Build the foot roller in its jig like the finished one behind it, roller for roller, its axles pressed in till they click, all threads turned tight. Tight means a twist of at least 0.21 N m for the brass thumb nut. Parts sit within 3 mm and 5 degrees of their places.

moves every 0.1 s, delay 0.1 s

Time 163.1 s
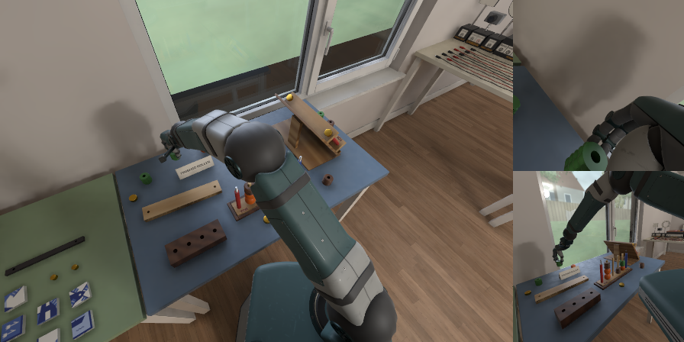C555 R421655382490599511433485573031t515523624i524570625m506567625e500562302

R554483486500505499500
R555484486500505499500
R555484486499506499500
R555485485499507499500
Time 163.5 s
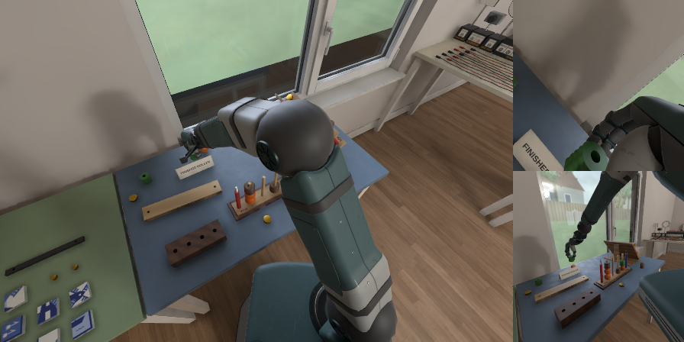C555 R443647376491599512438485577031t515523624i525570625m506568625e512547294

R555486486499507500500
R556487487500508499500
R556487486499508499500
R556487486499508499500
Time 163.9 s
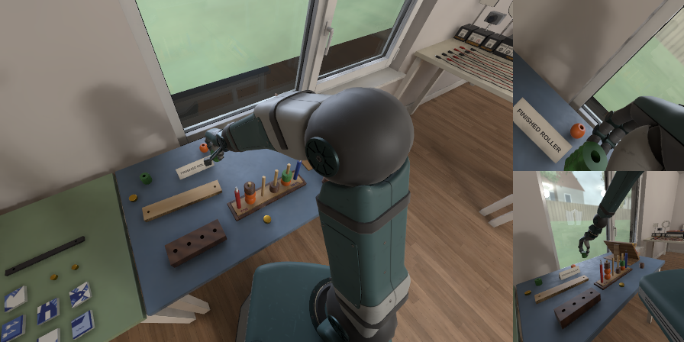C555 R466641369492599512447485583031t515523624i525570625m506568625e525537284

R556487486500509499500
R557488487500510499500
R557489487499510499500
R556490487499511499500
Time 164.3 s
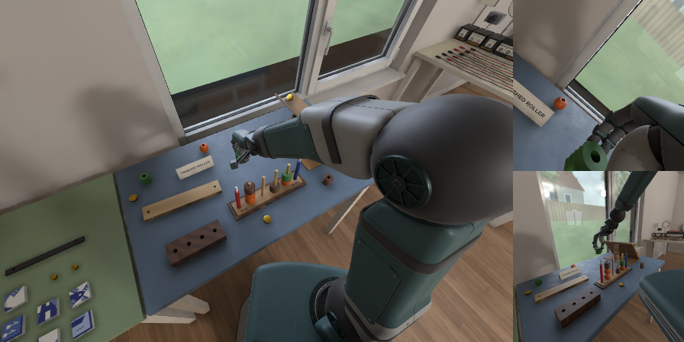C555 R488636363493599513458485589031t515523624i525570625m506568625e536531271

R554490487500511500500
R547491489500510500500
R536494492500508499500
R524496496499505499500
